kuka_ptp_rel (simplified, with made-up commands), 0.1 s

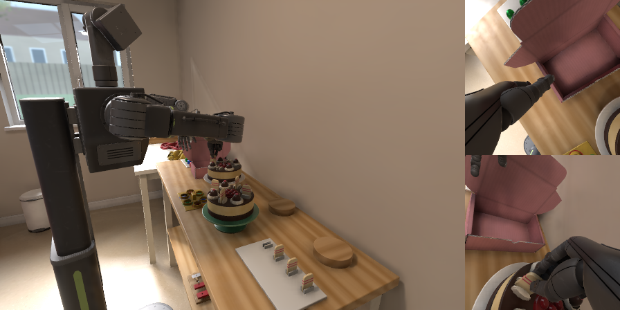R joints 80 2 -92 86 48 -65 59, 510 156 166, 1 0 -100, 84 54 0, 1, tips 13 32 105, 20 46 106, 6 46 105, -8 35 49, -18 35 44. L joints 111 72 -118 107 101 -76 117, 454 307 211, -6 -71 -71, -7 -70 71, 11, tips 58 -74 73, 25 -94 100, 5 -101 106, -16 -95 100, -35 -81 87. Torso joints 811. Base. Camera -48 -823 486, 55 79 -27, 82 -57 0

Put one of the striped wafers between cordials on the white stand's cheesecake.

R: GRIP(0.0)
L: GRIP(10.8)
